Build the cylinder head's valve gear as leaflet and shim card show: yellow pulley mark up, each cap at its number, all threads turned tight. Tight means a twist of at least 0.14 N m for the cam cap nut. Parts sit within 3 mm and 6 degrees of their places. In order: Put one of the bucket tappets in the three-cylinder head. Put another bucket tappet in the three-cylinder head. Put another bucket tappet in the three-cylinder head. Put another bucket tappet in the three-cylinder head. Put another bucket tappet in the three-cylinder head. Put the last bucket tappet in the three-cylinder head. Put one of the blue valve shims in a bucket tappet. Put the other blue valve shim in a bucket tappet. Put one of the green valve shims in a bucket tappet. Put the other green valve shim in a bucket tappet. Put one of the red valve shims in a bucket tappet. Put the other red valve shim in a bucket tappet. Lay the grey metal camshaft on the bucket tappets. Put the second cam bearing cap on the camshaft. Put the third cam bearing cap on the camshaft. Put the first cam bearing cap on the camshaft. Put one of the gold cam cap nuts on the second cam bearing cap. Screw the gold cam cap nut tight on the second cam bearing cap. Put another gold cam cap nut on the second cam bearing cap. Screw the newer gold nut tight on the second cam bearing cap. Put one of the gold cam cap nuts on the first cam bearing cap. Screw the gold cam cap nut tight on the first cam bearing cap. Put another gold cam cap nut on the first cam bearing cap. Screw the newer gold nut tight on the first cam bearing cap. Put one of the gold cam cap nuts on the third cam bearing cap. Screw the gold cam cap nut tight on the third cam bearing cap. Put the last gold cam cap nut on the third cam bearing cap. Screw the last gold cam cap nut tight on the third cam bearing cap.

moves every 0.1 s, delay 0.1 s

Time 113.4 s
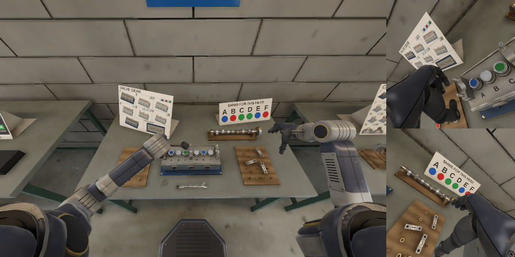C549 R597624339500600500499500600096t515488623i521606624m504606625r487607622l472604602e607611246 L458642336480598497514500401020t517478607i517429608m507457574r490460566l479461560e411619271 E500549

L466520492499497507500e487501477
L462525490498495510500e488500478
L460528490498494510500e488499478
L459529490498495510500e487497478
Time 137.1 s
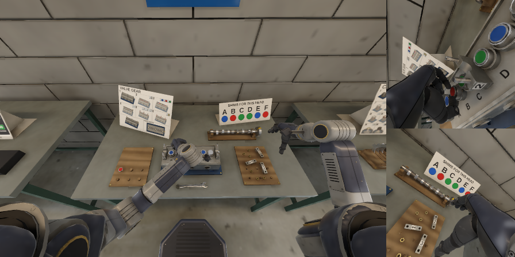C549 R597624339500600500499500600096t515488623i521606624m504606625r487607622l472604602e607611246 L476657343452588504500505400010t518471607i518438608m507456568r490458560l479460554e441631265 E500549

Le484490520
Le483488522
Le483485524
Le484483525
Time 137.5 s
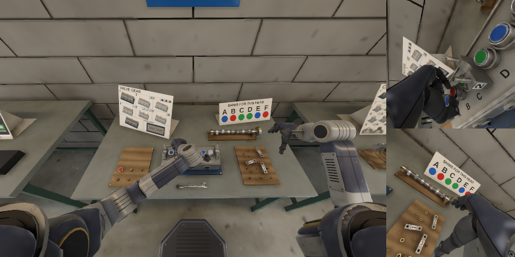C549 R597624339500600500499500600096t515488623i521606624m504606625r487607622l472604602e607611246 L476657343452588504500505400010t518471607i518438608m507456568r490458560l479460554e434627274 E500549

Le485481526
Le487479526
Le489476526
L499500499500500500500e492480521
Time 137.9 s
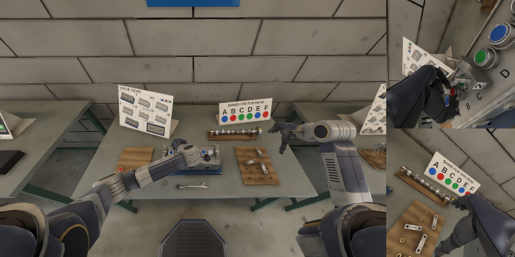C549 R597624339500600500499500600096t515488623i521606624m504606625r487607622l472604602e607611246 L476657343452588504500505400010t518471607i518438608m507456568r490458560l479460554e428619284 E500549

Le497490511
hold
hold
Li500502499
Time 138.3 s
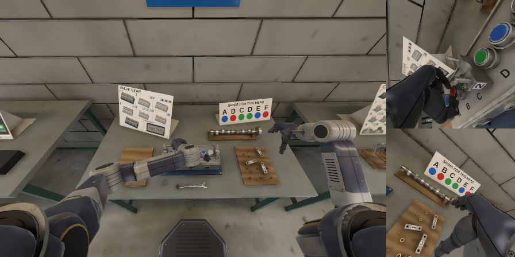C549 R597624339500600500499500600096t515488623i521606624m504606625r487607622l472604602e607611246 L476657343452588504500505400010t518471607i518438608m507456568r490458560l479460554e425613290 E500549

Lt500500499i500501500
Lt500501500i500499500
Lt500503500i500498500
Lt500504501i500496500
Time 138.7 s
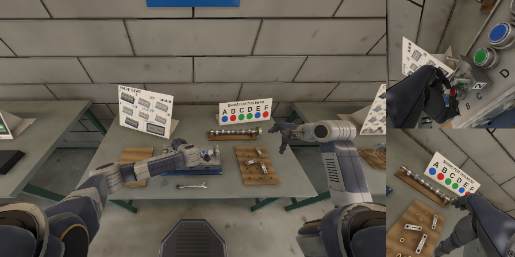C549 R597624339500600500499500600096t515488623i521606624m504606625r487607622l472604602e607611246 L476657343452588504500505400010t518472606i518437608m507456568r490458560l479460554e425613290 E500549

L499499499t499505502i499494500
Lt499507501i499493500m500501503r500500502l500500502
Lt499504500m500501505r500502503
Lt500501499r500502503
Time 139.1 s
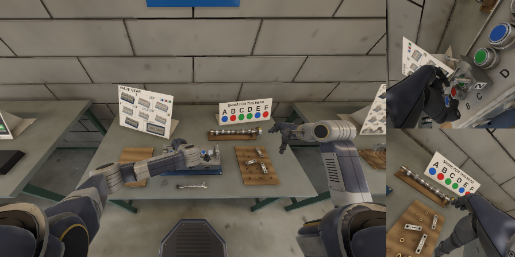C549 R597624339500600500499500600096t515488623i521606624m504606625r487607622l472604602e607611246 L476657343452588504500505400021t517479608i517430608m507456570r490459562l478460555e425613290 E500549

Lt500498499m500500503r500501503l500500502
L499498499
L498490499r500500502
L495482498l500500501
L487476497500501498500
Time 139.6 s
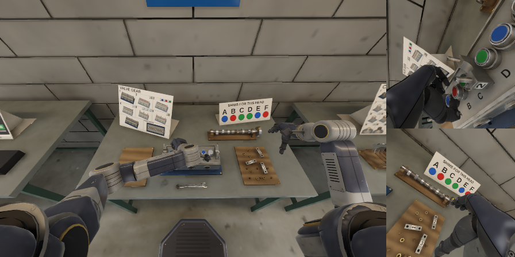C549 R597624339500600500499500600096t515488623i521606624m504606625r487607622l472604602e607611246 L476655343452588504499505400020t517478606i517429608m507457574r490460565l478460558e425613290 E500549

L478473496499502496500l501501502
L468473494498503494500e466494485
L462477492499503494500l500501501e462494479
L465486492499502495500e467496476
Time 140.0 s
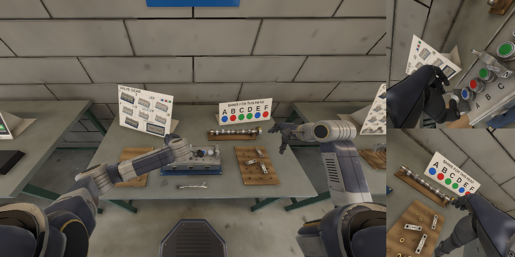C549 R597624339500600500499500600096t515488623i521606624m504606625r487607622l472604602e607611246 L467645341457590505497503400020t517477606i517429608m507457574r490460566l479460560e415611286 E500549

L470496494499502496500
L466505494499502495500
L459511492498503494500
L455515491498504492500e467494447
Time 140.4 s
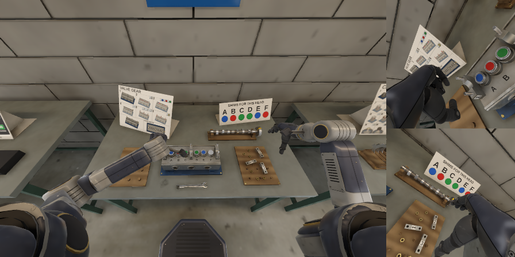C549 R597624339500600500499500600096t515488623i521606624m504606625r487607622l472604602e607611246 L453642338464593505493503400020t517477606i517429608m507457574r490460566l478461560e401611273 E500549

L452517491498504491500e469488445
L451518491498504491500e475485446
L452518491498504492500e480482451
L452518491498503492500e482478459
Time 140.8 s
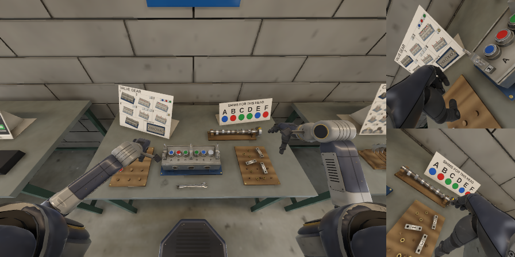C549 R597624339500600500499500600096t515488623i521606624m504606625r487607622l472604602e607611246 L434650335476597504487501401020t517477606i517429608m507457574r490460566l478461560e389606249 E500549

L453518491498504492500e483474467
L453519491499504492500e484471475
L453518491499504492500e485468484
L454518491498504492500
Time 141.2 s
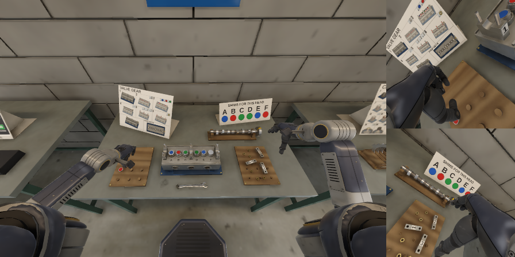C549 R597624340500600500499500600096t515488623i521606624m504606625r487607622l472604602e607611247 L413658331488599502481500402020t517477606i517429608m507457574r490460566l478461560e381595234 E500549

L458518493499503492500
L468520495500502494500
L480522496500501496500
L492521497
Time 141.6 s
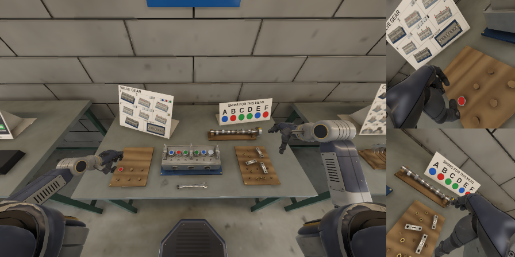C549 R597624340500600500499500600096t515488623i521606624m504606625r487607622l472604602e608611247 L396667328498600501477500403020t517477606i517429608m507457574r490460566l478461560e378585232 E500549

L498516498
L501509499
hold
hold
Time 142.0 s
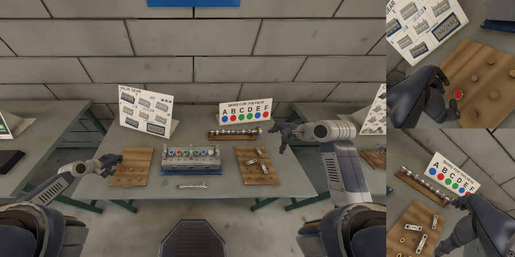C549 R597624340500600500499500600096t515488623i521606624m504606625r487607622l472604602e608611247 L393674327500600500476501403020t517477606i517429608m507457574r490460566l478461560e380590232 E500549

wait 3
L501499499
hold
L501499499
hold
hold
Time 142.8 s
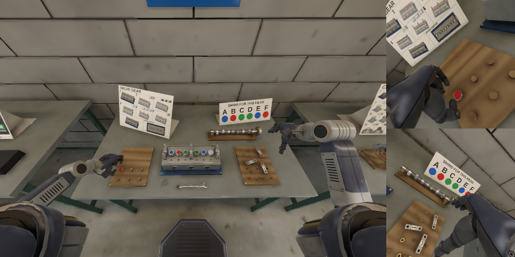C549 R597624340500600500499500600096t515488623i521606624m504606625r487607622l472604602e607611247 L394674327500600500476500403020t517477606i517429608m507457574r490460566l478461560e379590232 E500549

L500507500500501501500
L500514500499501501500
L501517500
L500515500
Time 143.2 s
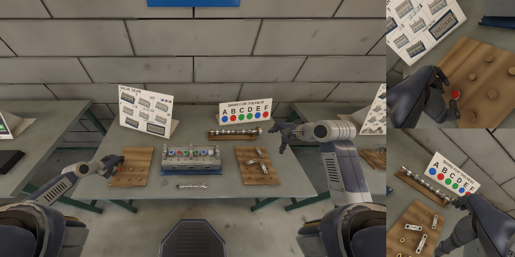C549 R597624340500600500499500600096t515488623i521606624m504606625r487607622l472604602e607611247 L394678328499600499475499403020t517477606i517429608m507457574r490460566l478461560e380592234 E500549

L500508499
hold
hold
hold
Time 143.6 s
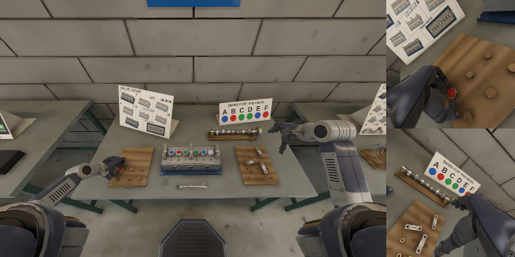C549 R597624340500600500499500600096t515488623i521606624m504606625r487607622l472604602e608611247 L394682328499600499476499403020t517477606i517429608m507457574r490460566l478461560e381595234 E500549

Lt501495500i501506499
L500500500
Li501505500
Li500505500
Lt500499500i500505500
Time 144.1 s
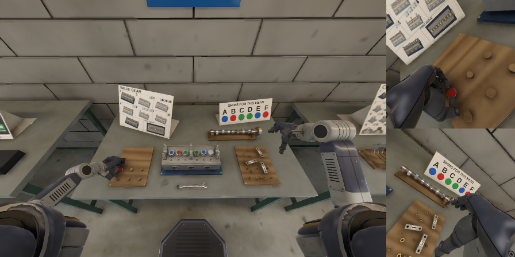C549 R597624340500600500499500600096t515488623i521606624m504606625r487607622l472604602e607611247 L394682328499600499476499403013t517473606i518434607m507457574r490460566l478461560e381595234 E500549

Lt500498500i500505500
Lt500501500i500501500
Lt500498498i500502498m500500499r500499499l501500498
Lt500497498i501503498m500500497r500500497
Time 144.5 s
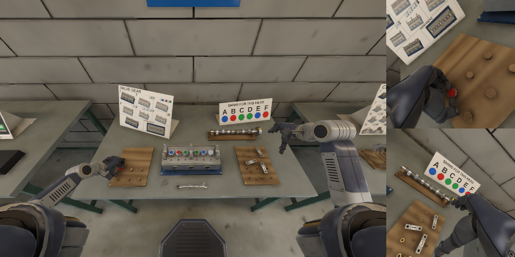C549 R597624340500600500499500600096t515488623i521606624m504606625r487607622l472604602e607611247 L394682328499600500476499403011t517473607i518438608m507457574r490460566l478461560e381595234 E500549

Lt501495498i501504498l501500497
L500496499t500496499m500500497r500500497e498496501
L500492499m500500497r500500497l500500497e496492500
L501486499m500500497r500500497e495490499
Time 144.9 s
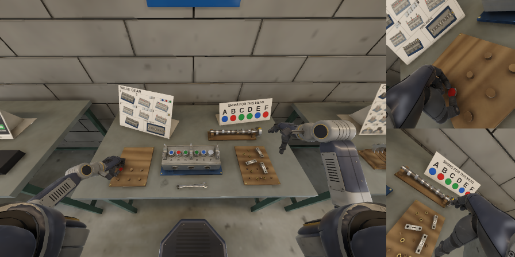C549 R597624340500600500499500600096t515488623i521606624m504606625r487607622l472604602e607611247 L394681328499600499476499403010t518471607i518437608m507457571r491460563l479461557e381594234 E500549

L504480499e495488498
L511476500m500500497r499499498l500499498e494485499
L522475502500499500500e494486502
L534476503500498500500
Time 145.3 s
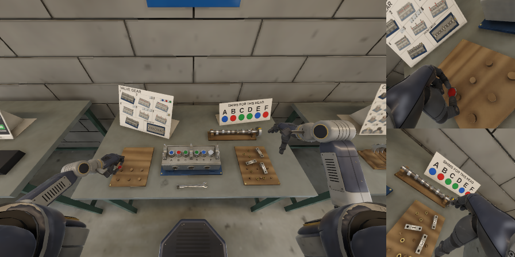C549 R597624340500600500499500600096t515488623i521606624m504606625r487607622l472604602e607611246 L396673328499600500476499403010t518471607i518437608m507457567r490460560l479461554e379589234 E500549

L542476504500497500500m500499498r500499499l500499499
L545475505500497499500
L545474505500497499500
L545475504500497500500r500499499
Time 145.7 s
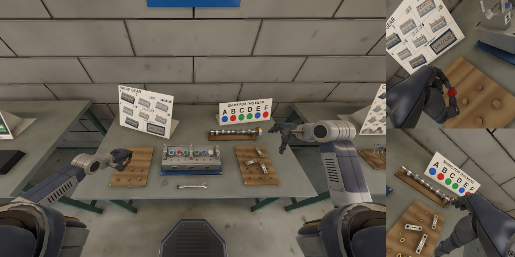C549 R597624340500600500499500600096t515488623i521606624m504606625r487607622l472604602e607611246 L413663330500600499479499402010t518471607i518437608m507456564r490459558l478459553e379590235 E500549

L545475504500497500500
L545475504500497500500
L546476504500497500500
L546477504500498500500e511512537
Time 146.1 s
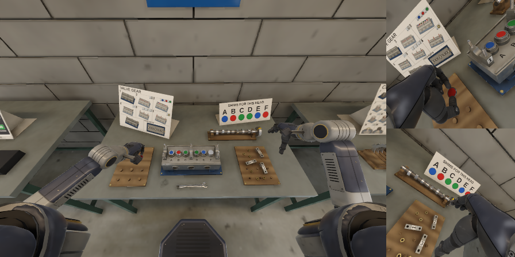C549 R597624340500600500499500600096t515488623i521606624m504606625r487607622l472604602e607611247 L433652332500600500484500401010t518471607i518437608m507456564r490458558l478459552e383598242 E500549

L547479505500498500500e513510542
L548481505500497500500e518511546
L549484504500497500500e524511548
L550488504500497500500e528509548
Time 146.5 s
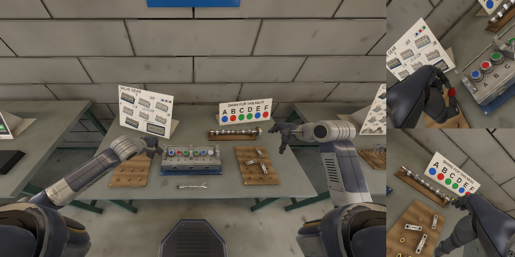C549 R597624339500600500499500600096t515488623i521606624m504606625r487607622l472604602e607611246 L453642335500600500488500401010t518471607i518437608m507456564r490458558l478459552e389603260 E500549

L551492505501497500500e533506547
L551496505501497500500e537505545
L551499504500497500500e540503541
L551501504500497500500e543501537
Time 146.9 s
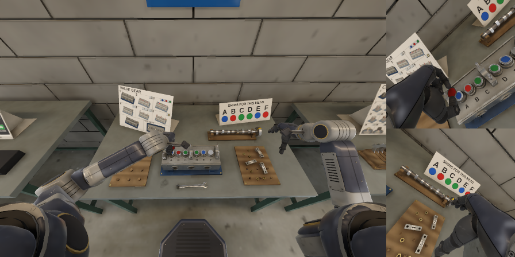C549 R597624339500600500499500600096t515488623i521606624m504606625r487607622l472604602e607611246 L475639338500600500493500400010t518471607i518437608m507456564r490458558l478459552e403606281 E500549

L551503505501497499500e545499532
L551506505501497499500e546499527
L551508505500498500500e547497523
L549510504500498500500e546497518
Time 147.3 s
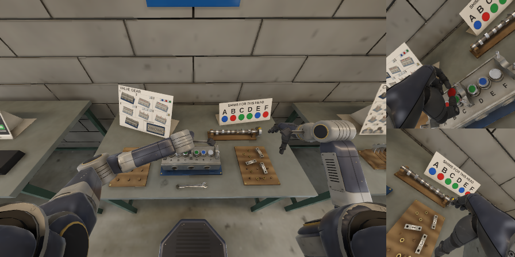C549 R597624339500600500499500600096t515488623i521606624m504606625r487607622l472604602e607611246 L498640340500600500498500400010t518471607i518437608m507456564r490458558l478459552e422606295 E500549

L546512504501498499500e544496514
L539515503501498499500
L528519502
L516521501501499499500
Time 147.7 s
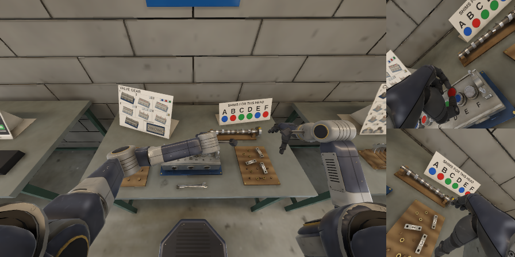C549 R597624339500600500499500600096t515488623i521606624m504606625r487607622l472604602e607611246 L518646343500600500501500400010t518471607i518437608m507456564r490458558l478459552e441604302 E500549

L505520500
L500514499
hold
hold
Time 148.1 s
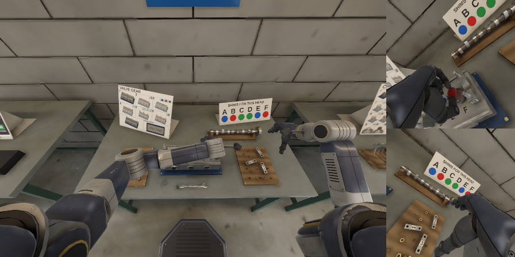C549 R596624339500600500499500600096t515488623i521606624m504606625r487607622l472604602e607611246 L523654343500600500502500400010t518471607i518437608m507456564r490458558l478459552e445607300 E500549

hold
L499500499
hold
L498503499499500499500
L498506499498500498500
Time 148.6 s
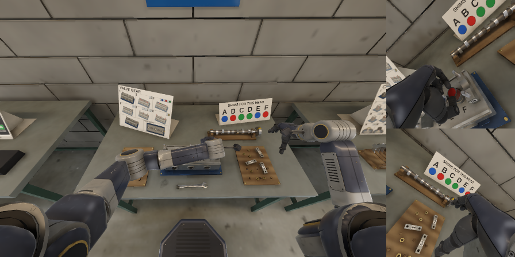C549 R597624339500600500499500600096t515488623i521606624m504606625r487607622l472604602e607611246 L523655343500600500502500400010t518471607i518437608m507456564r490458558l478459552e445607300 E500549

L498507499498500498500
L499506499
L499503499
hold
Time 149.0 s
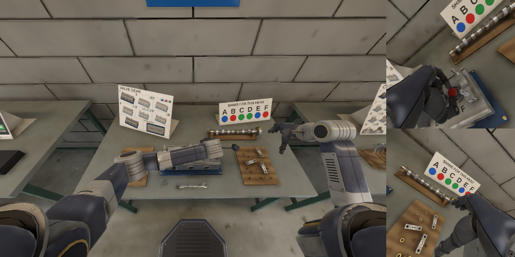C549 R597624339500600500499500600096t515488623i521606624m504606625r487607622l472604602e607611246 L523658343503600498502498400010t518471607i518437608m507456564r490458558l478459552e444608299 E500549

hold
hold
hold
L498500499
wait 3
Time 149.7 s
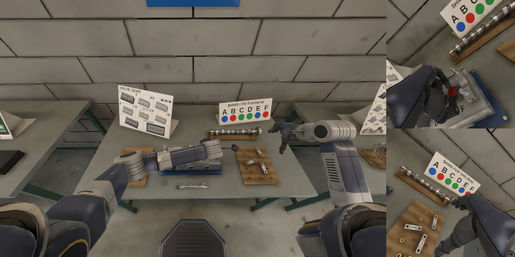C549 R597624339500600500499500600096t515488623i521606624m504606625r487607622l472604602e607611246 L522658343503600498502498400010t518471607i518437608m507456564r490458558l478459552e444608299 E500549

Rr500499500
Ri501500500m501500500r500480501l501492504
Ri502500500m502500500r501448487l503463506
Ri502500500r502438457l507439486
Rr502460448l506448460
Rr502488463l504475456
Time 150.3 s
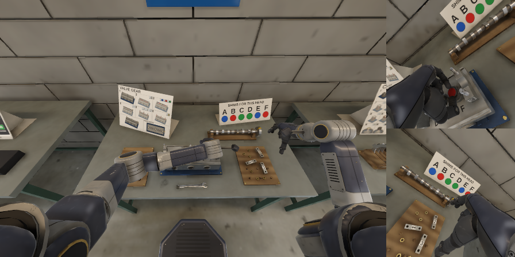C549 R597624339500600500499500600096t515488623i523605624m506606625r489552605l475563607e607611246 L522658343503600498502498400010t518471607i518437608m507456564r490458558l478459552e444608299 E500549

Rr501499488l500497472
Rr500500498l500500492
R499500500t500504501i500493501m500496500r500500497l500501496 Li500504499
R496503507t500512501i500485501m500488500 Lt500499500i500501500
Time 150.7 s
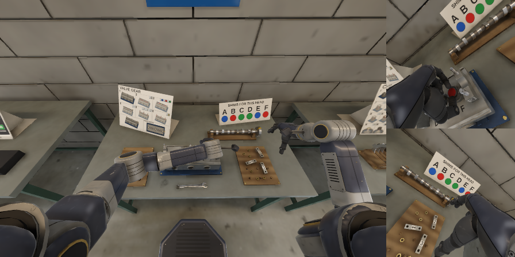C549 R597624339500600500499500600096t515488623i523606624m506606625r490540570l478539562e607611246 L522658343503600498502498400010t518471607i518437608m507456564r490458558l478459552e444608299 E500549

R493508515i501486501m500488500 Lt500501500i500499500
R490514526t500513500i501489500m500488500 Lt500503500i500498500
R488520535t500512500i500489500m500488500 Lt500504500i500496500
R486522540t500512500m500488500 Lt500505500i500495500
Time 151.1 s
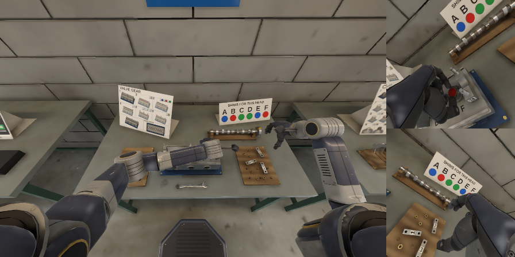C549 R594628346500600500499500600075t515501624i524589626m506593625r490540567l478539560e606611252 L522658343503600498502498400012t518472607i518436608m507456564r490458558l478459552e444609299 E500549

R486523542t500506500m501495500e496493533 Lt499504500i499492500m500501504r500502503l501502502
R486523543t500504500i500498500m501496500 Li499495500m500501507r500503504l501502503
R485523543t500506500i500496500m500497500r500500499 L499497499m500501507r500501506l501502503
R485523543t500502500i500499500m500498500 L497490498t500500499m499500505l500501503e498495505
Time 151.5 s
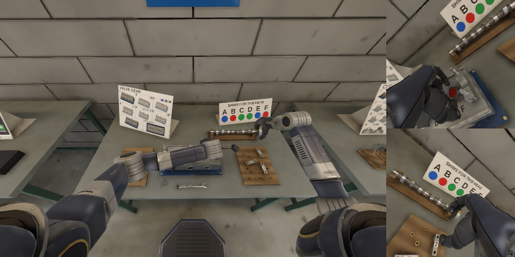C549 R588639365500600499499501600055t515512624i523581626m507583625r490540567l478539560e604609265 L522658343503600498502498400020t517478607i517428608m507457568r490460560l479461554e444609299 E500549

R485523543501499499500t500508499i500496499m500495499l501500499 L493482499m499500503r500499503
R485523542t500498500i500502500m500499500l501500500 L484478498r500500502l500500502
R486522540501500500500i500502500m500501500 L473476497m500500501r500500502
R489523531 L462477496l500500501
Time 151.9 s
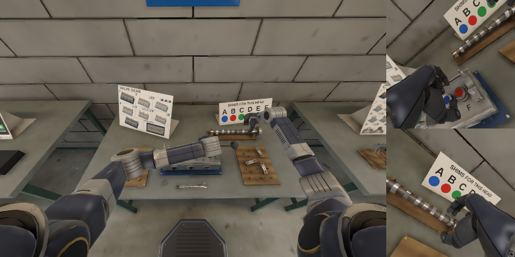C549 R582649384500600499498501600045t515517624i523578625m506578625r490540566l479539559e597605281 L519652343503600498502498400020t517478606i517428608m506457573r490460565l479462557e441607300 E500549

R492524520e483493521 L454479495l500500501e462499491
R497522510 L450481495500500501500e458498487
R499518503 L449483495l500499501e459499483
R500510499 L449486495e459501479
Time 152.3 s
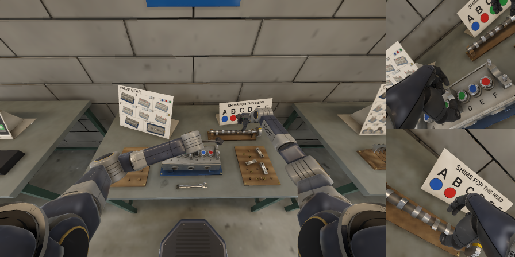C549 R579660394500600499498501600052t515513624i524580625m506580625r490540566l479539559e591603290 L501643341503600498502498400020t517478606i517428608m506457574r490460566l478462559e425607295 E500549

L448489495e460500475
R500499499 L448490495500500501500e461499471
L448491495e464497468
L447491495e466496466
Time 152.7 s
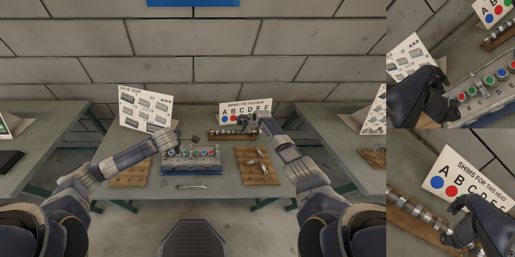C549 R579663394500600500498500600052t515513624i524580625m506580625r490540566l479539559e590603291 L478637339502600499502499400020t517478606i517428608m506457574r490460566l478461559e407607283 E500549

L447492495e468494464
L448492495e471493462
L448492496501500501500e475492462
L448491496e478491462
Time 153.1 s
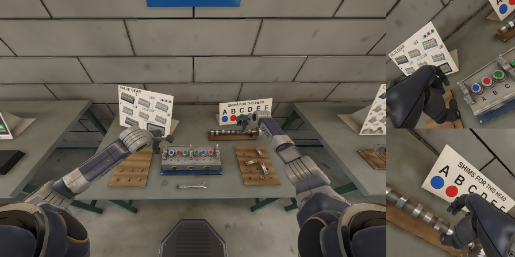C549 R579663394500600500498500600052t515513624i524580625m506580625r490540566l479539559e590603291 L455634337502600499502499400020t517478606i517428608m506457574r490460566l478461560e393605267 E500549

L448491495e482490463
L448491495e486489464
L448492495e488489466
L448492495e490488470
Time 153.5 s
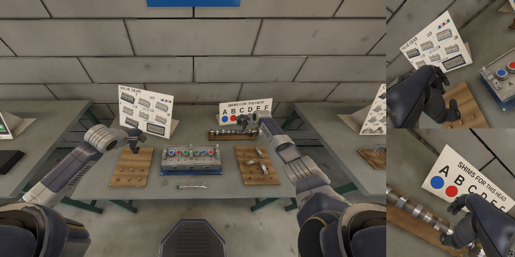C549 R579663394500600500498500600052t515513624i524580625m506580625r490540566l479539559e590603291 L432630336501600500502500400020t517478606i517428608m506457574r490460566l478461560e385601249 E500549

L448492495e493489473
L450492496e495490477
L454492496501500501500e496491482
L466494496e497493489
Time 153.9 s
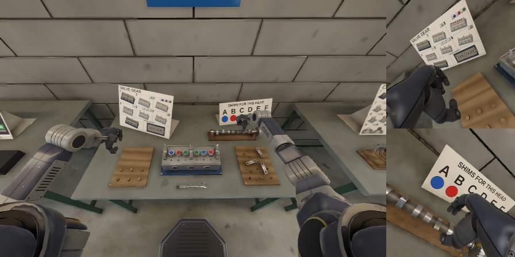C549 R579663394500600500498500600052t515513624i524580625m506580625r490540566l479539559e590603291 L410627334501600500502500400020t517478606i517428608m506457574r490460566l478461560e382596237 E500549

L478496497
L489498498
L497499499
hold
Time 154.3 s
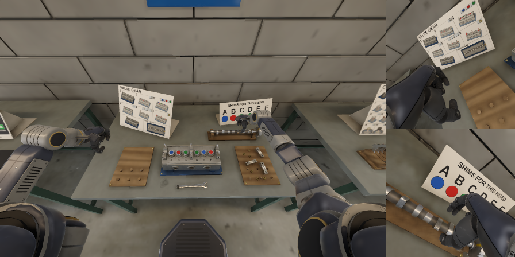C549 R579663394500600500498500600052t515513624i524580625m506580625r490540566l479539559e590603291 L399625333500600500501500400020t517478606i517428608m506457574r490460566l478461560e381594233 E500549

L501499499
hold
hold
L501500499
L502500499
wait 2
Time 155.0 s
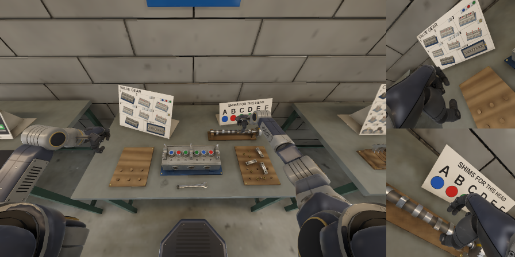C549 R579663394500600500498500600052t515513624i524580625m506580625r490540566l479539559e590603291 L399625333500600500502500400020t517478606i517428608m506457574r490460566l478461560e381594233 E500549

hold
R499506498
R498513498
R499518499
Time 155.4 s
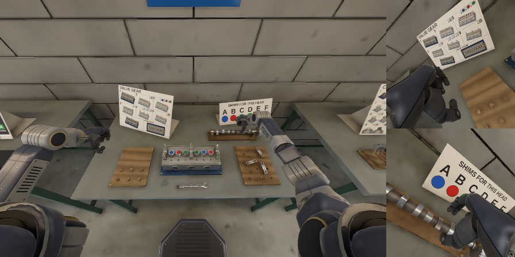C549 R579665394500600500498500600052t515513624i524580625m506580625r490540566l479539559e590603291 L399625333500600500502500400020t517478606i517428608m506457574r490460566l478461560e381594233 E500549

R499518499
R499517498
R500513498
R501507499500500499500
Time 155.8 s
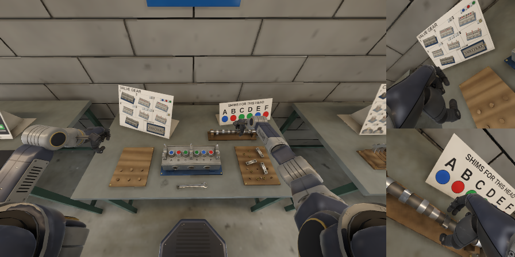C549 R579673394500600500498500600052t515513624i524580625m506580625r490540566l479539559e587605292 L399625333500600500502500400020t517478606i517428608m506457574r490460566l478461560e381594233 E500549

hold
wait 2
Rt500505500i500495500m500495500
hold
Rt500505500i500495500m500495500
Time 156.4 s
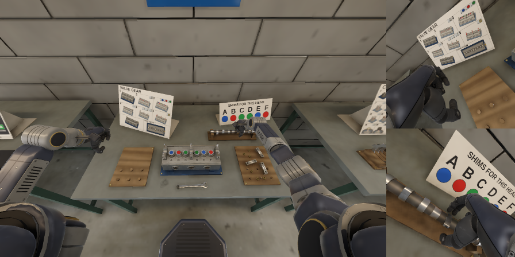C549 R579674394501600500498500600050t515514624i523579625m506579625r490540566l479539559e586605292 L399625333500600500502500400020t517478606i517428608m506457574r490460566l478461560e381594233 E500549

Rt500504500i500495500m500495500
Rt500504500i500495500m500495500
Rt500504500i500495500m500495500
Rt500504500i500495500m500495500
